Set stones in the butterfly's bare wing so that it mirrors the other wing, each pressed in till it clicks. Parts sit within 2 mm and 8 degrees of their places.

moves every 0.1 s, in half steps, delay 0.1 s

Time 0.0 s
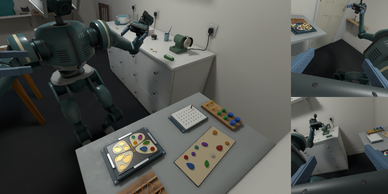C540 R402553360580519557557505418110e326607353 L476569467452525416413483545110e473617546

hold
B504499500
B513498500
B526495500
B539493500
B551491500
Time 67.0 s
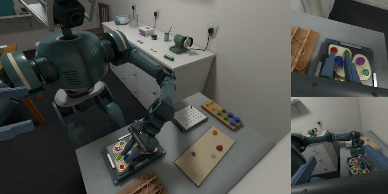C540 R435553307580519557557505418110e359607299 L480624312439569460446500584022e524601407

hold
hold
hold
L500506500500500500510
L500506500500500500507
hold
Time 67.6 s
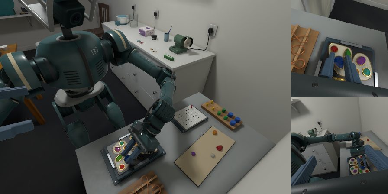C540 R435553307580519557557505418110e359607299 L480625312439568460445500584027e524602407

hold
L498492499
L498480499
L500476500503500493500
L502482501511500481500
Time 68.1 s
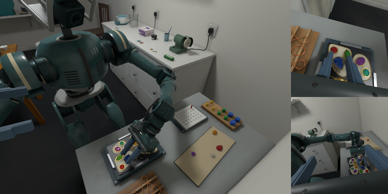C540 R435553307580519557557505418110e359607299 L480623312439569460445500584029e525601407

L502490501520500472500
L502494501521500468500
L504496502521500468500
L505496502522498466500
L505498502522498466500
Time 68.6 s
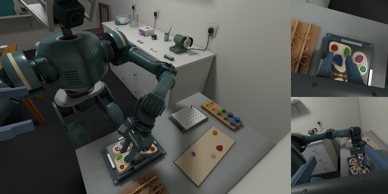C540 R435553307580519557557505418110e359607299 L480621313459587473446500584029e523590399

L505500502522500466500
L505502502522500466500
L505502502522500466500
L504504502519500467500
L504504502518500471500
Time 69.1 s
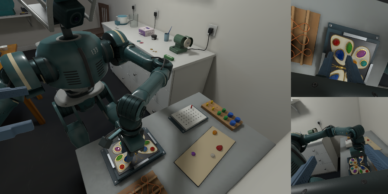C540 R435553307580519557557505418110e359607299 L481621313488599492445500584029e515579388

L502502501514500478500
hold
L500500500502500496500
hold
hold
hold
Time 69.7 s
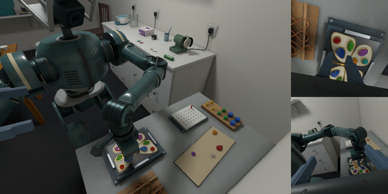C540 R435553307580519557557505418110e359607299 L482622313501600500445500584029e509575383

L500500500500500500471
hold
hold
hold
hold
hold
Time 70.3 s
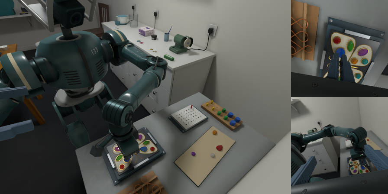C540 R435553307580519557557505418110e359607299 L482622313501600500446501584001e509575383

L500502500
L497510501499500502500
L494520504500502504500
L497526503
L497528501
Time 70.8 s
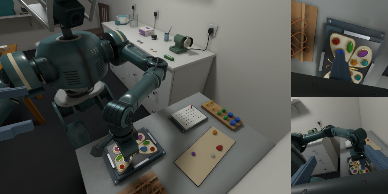C540 R435553307580519557557505418110e359607299 L481624314500600500446500584000e509576383

L500530500
L500536500
L500538500
hold
hold
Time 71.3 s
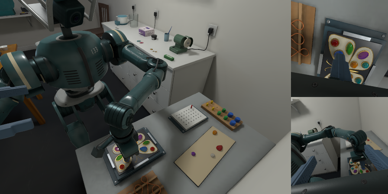C540 R434553307580519557557505418110e359607299 L481625314499600499446501584000e510577383

L500524500
L500510500
L500494500
L500476500499500502500
L500460500494500508500
L500458500490500513500
